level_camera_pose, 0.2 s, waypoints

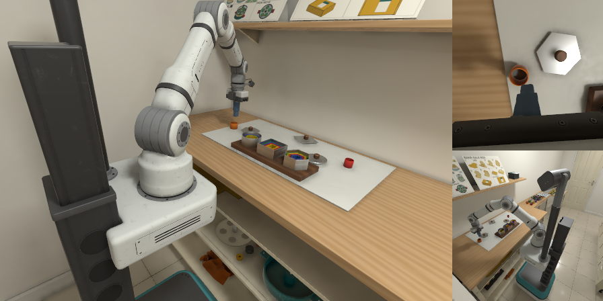R 65 344 1153, 0 100 -1, 65 -1 -76, 0. Base. Camera 433, 2 43 90, 100 -4 0
R516586538500600499565499424000 B500500500

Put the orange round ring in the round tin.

R515591542500600500565500424000
